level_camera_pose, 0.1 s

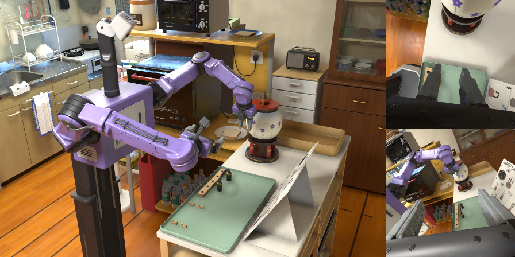R 34 563 1194, 36 15 92, 89 24 -39, 94. L 221 745 1673, 11 93 35, 87 8 -48, 34. Base. Camera 1000, -1 41 91, 100 2 0
R508641549536515592589524461094 L555686668511593535587508452034 B500500500

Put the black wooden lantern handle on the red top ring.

L546694658510592537587510451034
